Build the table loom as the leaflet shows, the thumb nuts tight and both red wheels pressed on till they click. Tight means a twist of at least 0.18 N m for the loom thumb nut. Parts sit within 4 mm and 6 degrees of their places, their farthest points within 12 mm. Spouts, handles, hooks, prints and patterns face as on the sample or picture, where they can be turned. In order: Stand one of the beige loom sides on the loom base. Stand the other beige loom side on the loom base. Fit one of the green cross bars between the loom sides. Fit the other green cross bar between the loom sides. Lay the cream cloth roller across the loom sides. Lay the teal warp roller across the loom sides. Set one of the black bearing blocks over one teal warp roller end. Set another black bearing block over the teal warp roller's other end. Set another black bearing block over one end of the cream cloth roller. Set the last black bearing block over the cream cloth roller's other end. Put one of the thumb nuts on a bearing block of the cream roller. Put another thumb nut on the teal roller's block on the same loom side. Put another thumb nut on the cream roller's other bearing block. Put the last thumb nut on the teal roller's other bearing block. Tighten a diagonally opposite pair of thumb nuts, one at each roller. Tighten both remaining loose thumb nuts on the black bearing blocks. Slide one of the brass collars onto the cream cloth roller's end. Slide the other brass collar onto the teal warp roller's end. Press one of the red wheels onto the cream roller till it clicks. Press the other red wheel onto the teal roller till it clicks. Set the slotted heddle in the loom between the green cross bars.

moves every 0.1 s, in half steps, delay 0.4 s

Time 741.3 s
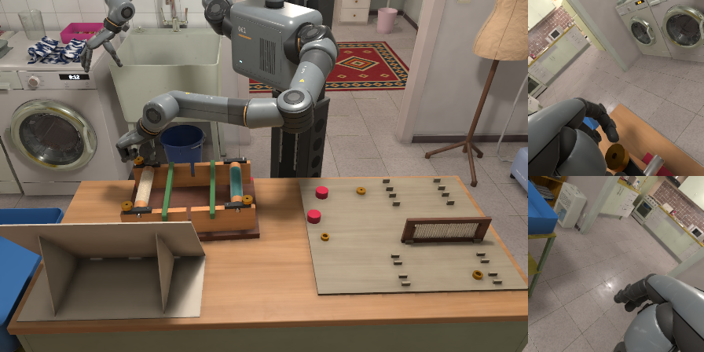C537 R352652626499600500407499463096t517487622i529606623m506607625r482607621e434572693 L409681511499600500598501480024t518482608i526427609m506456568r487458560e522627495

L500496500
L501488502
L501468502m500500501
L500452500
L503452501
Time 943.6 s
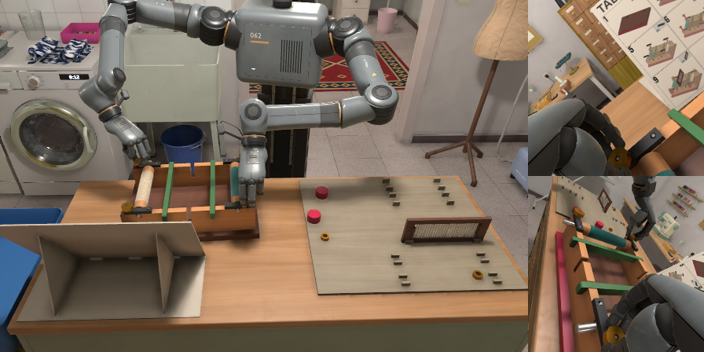C537 R410676511503600497578496438019t516530623i525564624m506567625r487541557e388593604 L492678468500600496497504600019t517470623i525433624m506437624r486457556e580632516

R498500498t503516496m500491497r500501500
R500500500t503517495
hold
Rt504517495
hold
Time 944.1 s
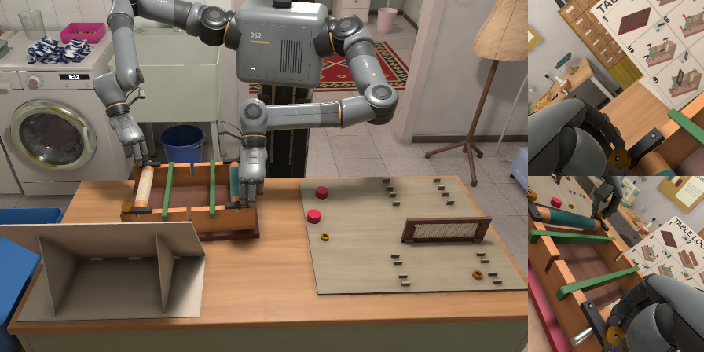C537 R410676511502600496555495416019t515530623i525564624m506567624r486542556e389590612 L492678468500600496497504600019t517470623i525433624m506437624r486457556e580632516

L500500500
Rt502510497i500496499m500494498
R500500498500498500500t500502500i500499500m500499500
R501500496500494500500t500499500i500501500m500501500
R501500496500488498500t500499500i500502500m500502500
R500500498502476498500t500499500i500503500m500503500
R498500498502454500500t500498500i500503500m500503500
R498500500500438500500t500494500i500505500m500504500r500499503 Lt503482495
R498500500498432498500t501494500m500502500r500498506
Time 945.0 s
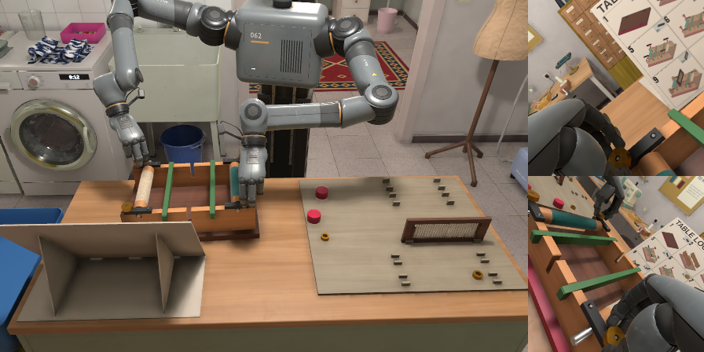C537 R410676511502600496557495418021t515528624i525564624m506568625r486543556e389590611 L492678469500600496497504600019t517470623i525433624m506437624r486457556e580632516

R498500500500440498500t501495500i500504501r500497506
R500500500500468500500t501498500r500498507 Lt503487496i499510497m500503499
R500500500500492500500t501500500 Lt503489497i499509497m500502499
Rt500501500 Lt504486496i499510497m500503499
Rr500500502 Lt503488497i499509497
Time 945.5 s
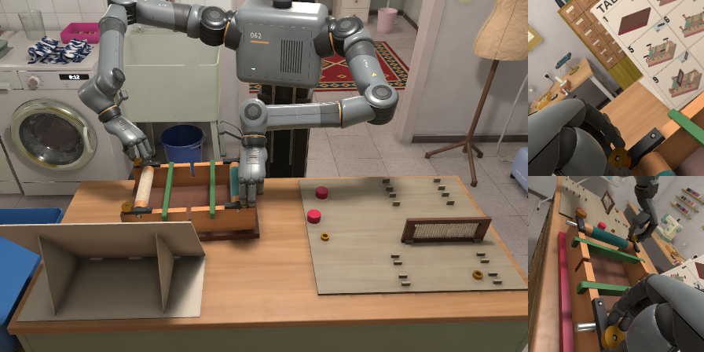C537 R410676511504600497586495450032t516523624i526569624m506572625r487542559e388594602 L492678468500600496497504600019t517470623i525433624m506437624r486457556e580632516

R500500502t500505500i499494500m500495500 Lt503486496i499511497m500504499
R499498504t500510500m500490500 Lt503483494i499512496m500506498
R499498506500502500500t500510500i499493500m500490500 Lt504480494i499513496m500507498
Rt500504500i499493500m500494500 Lt504479493i499514496m500507497
R500500502500504500500t501507498i500494499m500495498r500500499 Lt504478493
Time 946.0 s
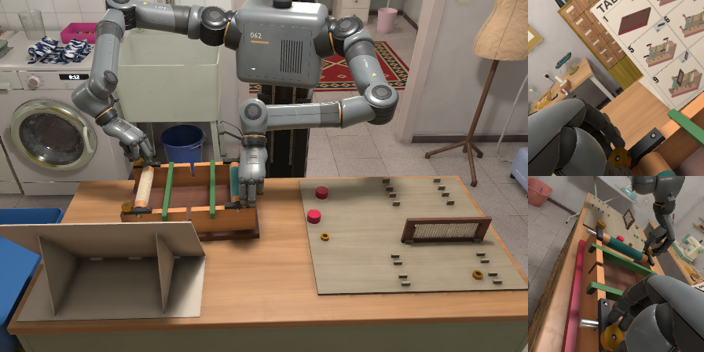C537 R410676511504600498593495463034t517521624i526572625m506572625r487540566e388596599 L492678468500600496497504600020t517471623i525433624m506436624r486457556e580632516

Rt502519493i499489496m500490495r500500497 Lt504479493
R500500502500506500500t503527490i499487495m500487494
R500500502500512500500t503520493i499490496m500490495r500500497
R500498500500522500500t504523492i499489496m500489495r500500497 Lt504480494m500506498
R502498500500534500500t505526490i499487495m500486494r500500497
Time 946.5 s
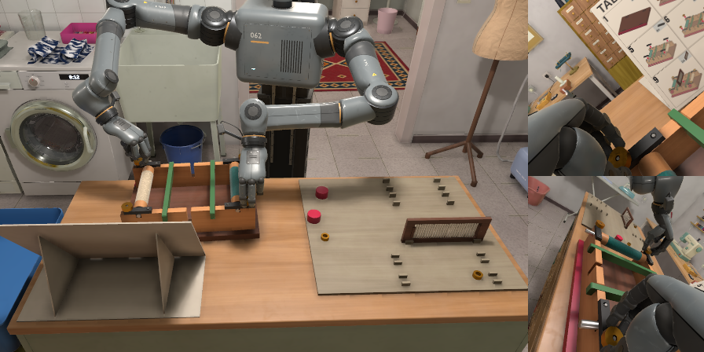C537 R410676511504600498592495461021t516527624i525565626m506565625r487540566e388595600 L492678468500600496497504600019t517470623i525433624m506437624r486457556e580632516

R502498500500542500500t506529488i499485494m500485493r500500497
R502498500500544500500i499485495r500500497
R502498498500544500500 Lt503482494i499513496
R500498500500546502500r500501497 Lm500505498
R500498500500538500500 Lt503483495
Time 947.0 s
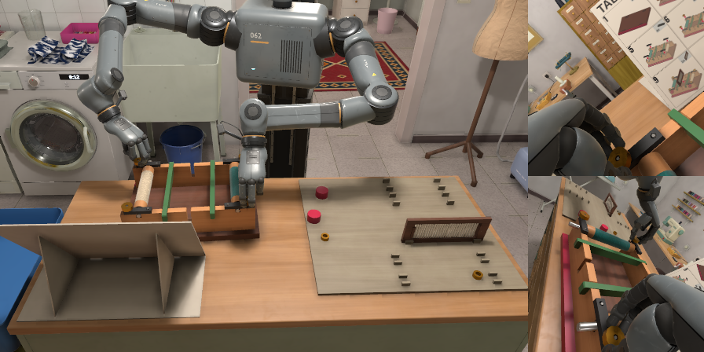C537 R410676511504600497582495443019t515529623i525564624m506565624r487540561e388594604 L492678468500600496497504600019t517470623i525433624m506437624r486457556e580632516

R500498500498520500500 Lt503485495i499512496
Rt509529489r500501499 Lt503489497i499509497m500502499
R498498500500502500500
Lt503487496i499510497m500503499
Rt506518494i499491497m500490496 Lt503486496m500504499
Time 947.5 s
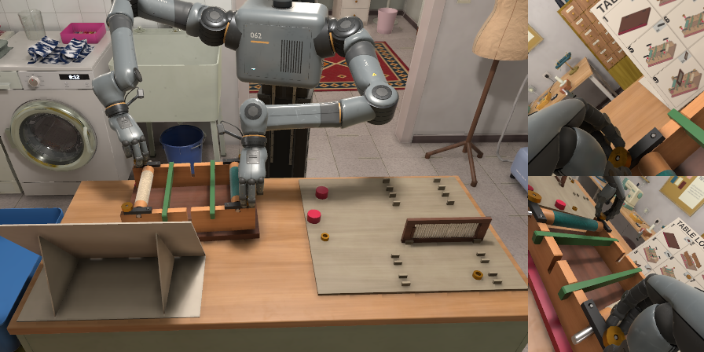C537 R410676511503600496556495417019t513529623i525564624m506565624r487541557e389590611 L492678469500600496497504600019t517470623i525433624m506436624r486457556e580632516

R498500500500498500500t501503500i500498500m500498500 Lt503482494i499512496m500506498
R498500498500494500500t500499500i500501500m500501500 Lt503479493i499514496m500507497
R498498498500488500500t500499500i500502500m500502500 Lt504477492i499515495m500508497
R500500500500476500500t500499500i500502500m500502500
R498500502500456500500t500498500i500502500m500502500 Lt503483494i499513496m500505498
R498498502500440500500t501494500i501506500m500505500r500499503 Lt503485496i499511497m500504499
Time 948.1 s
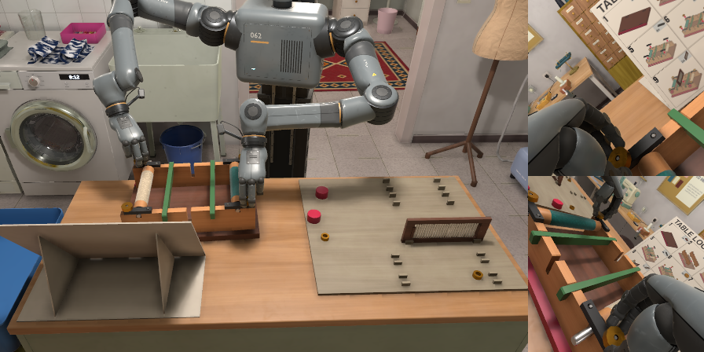C537 R410676511503600496556495417020t513528623i525564624m506566625r487542557e389590612 L492678469500600496497504600019t517470623i525433624m506436624r486457556e580632516

R500500500500432498500t502495501r500499505e496520448 Lt503486496
R500500500500442498500t503497501r500499507
R498500500500470500500i500501500m500501500r500499506
Rt502500500r500500505
Rr500500503
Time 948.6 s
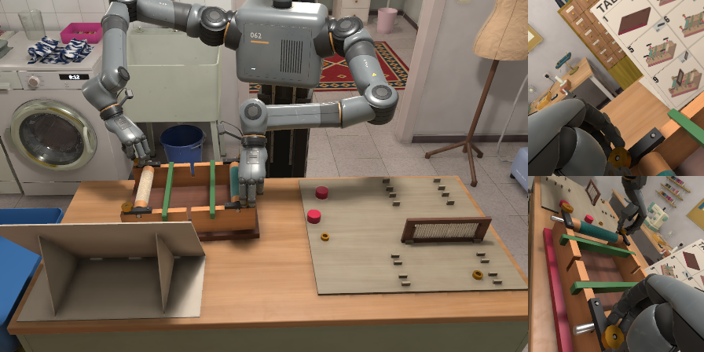C537 R410676511503600496579495439028t513525623i525568625m506569625r487542557e388593606 L492678469500600496497504600019t517470623i525433624m506436624r486457556e580632516

hold
Rt500506500i500495500m500495500
R502500500t500511500i499490500m500489500
R502500502500502502500t501506499i500497499m500497499
Rt501500500i500499500m500499500
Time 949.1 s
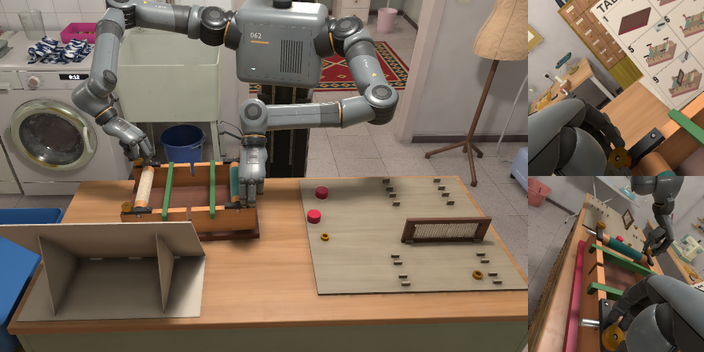C537 R409676511505600498592495462034t516521624i526572625m506572625r487540566e388595599 L492678468500600496497504600019t517471623i525433624m506436624r486457556e580632516

R500500500500502500500t501504499i500498500m500496499
R500498500500504500500t501516496i499490498m500490497r500500498
R500500500500508500500t503528490i499485495m500485494r500500497
R500500500500512500500t503532487i499484494m500483492
R500498500500518500500t503526490i499488496m500486494r500500497
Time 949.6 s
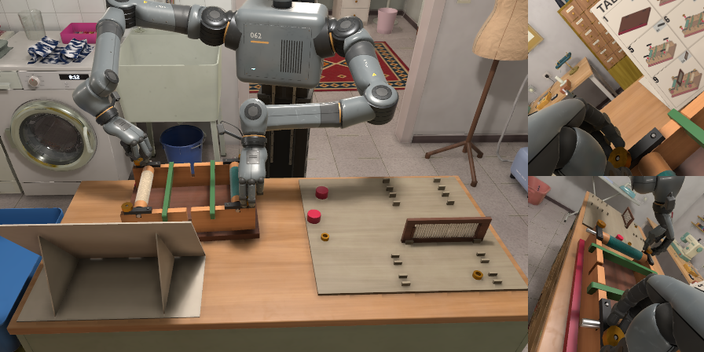C537 R410676511504600497592496461024t517527624i525567624m506568625r487540566e388595600 L492678468500600496497504600019t517471623i525433624m506436624r486457556e580632516

R500498500500528500500t503522492i499490497m500487495r500500497
R500498500500534500500t504525491i499489497m500485494
R500498500500534500500t506528489i499487496m500483493r500500497
R500500500500534500500t507530488m500482492
R498500500500536500500t508528489i499489496r500501497
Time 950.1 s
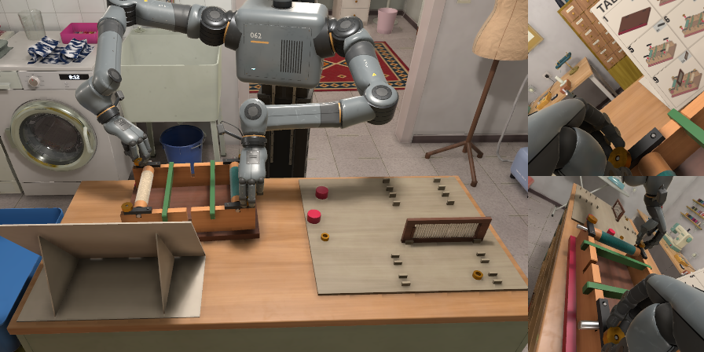C537 R410676511504600497587496450018t516530623i525563624m506566625r487540563e388594602 L492678468500600496497504600019t517471623i525433624m506436624r486457556e580632516

R498500500500532500500t509527490m500482493
Ri499491497m500483493r500501498
R496500499498506502500t510526491r500501498
Rt510525491i499492497
R496500499500502500500t511524491r500501499
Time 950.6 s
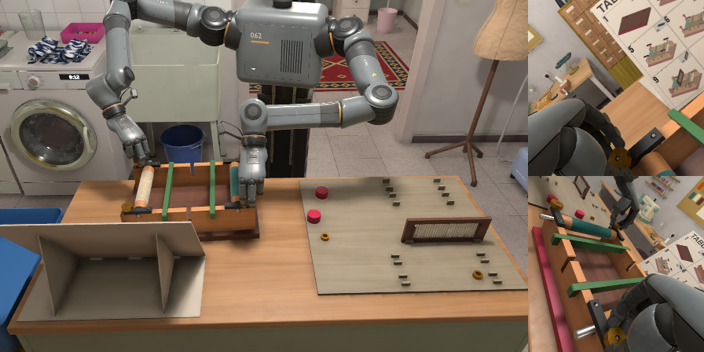C537 R410676511503600497567495426018t512530623i525561624m506567625r487541559e389591609 L492678468500600496497504600019t517470623i525433624m506436624r486457556e580632516

Rm500484493
hold
R496500499500496500500t506515496i500495499m500490497 Lt501491498i499507498m500502499
R496498499500482500500t500503500i500499500m500498500 L500500500500504500500t500499500i500501500m500501500
R496498501500470500500t499499500i500501500m500501500 L500500500500506500500t500501500i500499500m500499500
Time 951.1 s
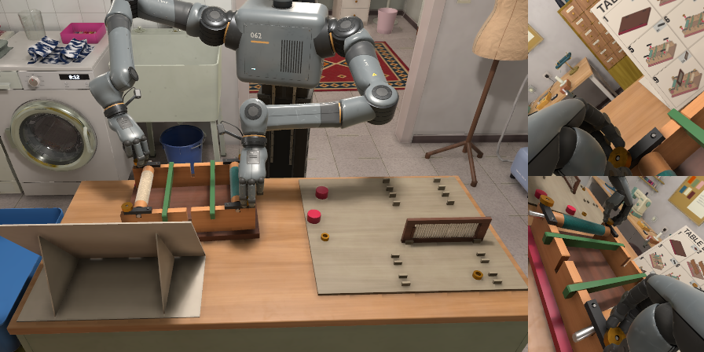C537 R411676511503600496563495423018t514530623i525562624m506567625r486542556e389590610 L492678468500600496497504600019t517470623i525433624m506436624r486457556e580632516

R496500501500468500500t499499500i500501500m500502500 L500500500500504500500t500501500i500498500m500498500
R496498499500474500500t499498499i500501499m500502499 L498498500500504500500t500502500i500498500m500497500
R498494500500482500500t499497500i500501500m500502500 L498496502t500502500i500498500m500497500
R500490500500490500500t501492500i501507500m500506500r500499503 L500490500500502500500t500508500i501494500m500491500r500501503
R500484500t502492501i501510500m500505500r500499505 L500482500t500507500i500495500r500502506
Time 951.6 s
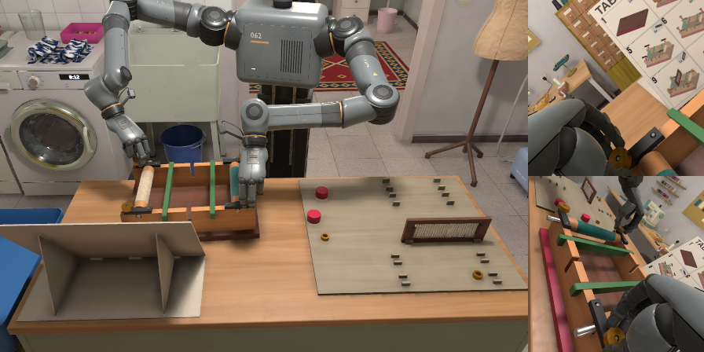C537 R410676511503600496575495434021t514528623i525564625m506569626r486543556e389592608 L492678468500600496500504600022t517472623i525431624m506436624r486457556e581632516

R502480502500498500500t503494500m500503499r500500506 L500478500i500498500m500494500r500503507
R502478502i500504500r500499506 L502478500r500502506
R500482500r500499505 L502482500r500500505
R500488500t501500500i500499500r500499504 L500490500
R500494500 L500494500i500499500
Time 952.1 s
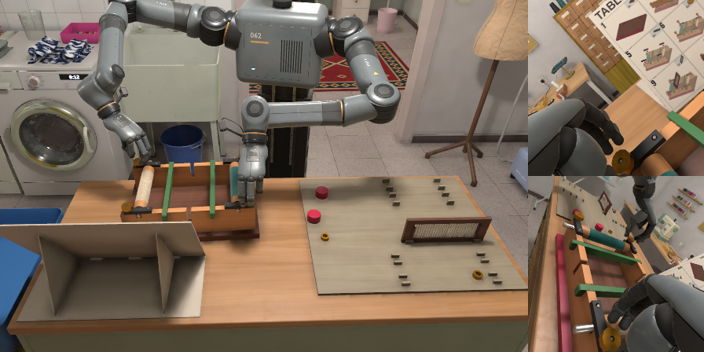C537 R410673511504600496582495443036t515521624i526572624m506574625r487542560e388592606 L492676469500600496502504600037t517479623i526426624m506427624r487459560e582631516

Lr500500501
hold
hold
R502512498t500501500 L500500500500494500500
R503526496502500500500t500506500i500498500m500498500 L500500500500488500500t500495500i500502500m500503500
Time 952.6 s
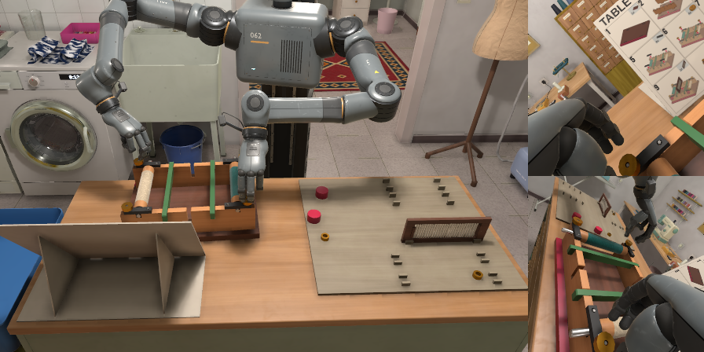C537 R410670512504600496582495443038t517519623i526574624m506574624r487541566e389591607 L492672468500600496502504600038t517480623i526426624m506426624r487459566e582630516

R501530496t500501500 L498500500500486500500t500499500m500502500
R498526500t500505500i500497500m500497500 L498502500500484500500t500495500m500502500
R500514502t500498500i500500501m500500501 L498502500500482500500t500501500
Ri500501500 L500500502500484500500
Ri500501500m500501500 L500500502500484500500
L500502500500484500500m500499500
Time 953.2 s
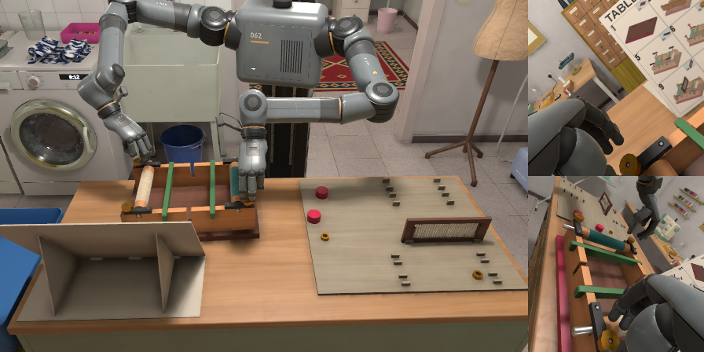C537 R410674511504600497582496443034t517523623i526573624m506573624r487541566e388593605 L492672468500600496495504600034t517478623i526427624m506427624r487460566e580630516

L498502500500484500500e484496497
L498500500500484500500
L500500500500484500500
L500502500500484500500
L500502500500482500500
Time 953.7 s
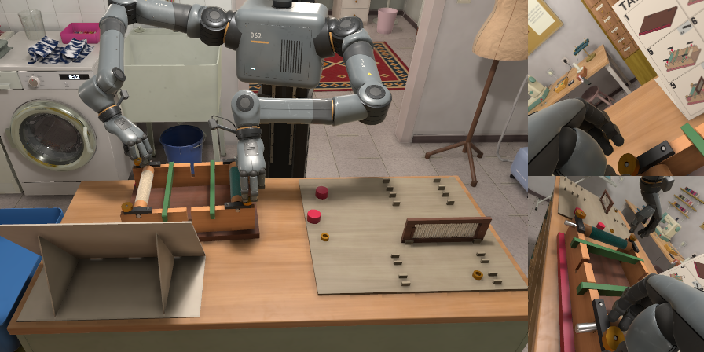C537 R410676511504600497582496443035t517521623i526573625m506573625r487541566e388594604 L492673469501600496479504598034t517478623i526428624m506428624r487460566e575632515

L498502502500484500500
L498504500500484500500
L500508500500484500500
L500518500500490500500
L500526500
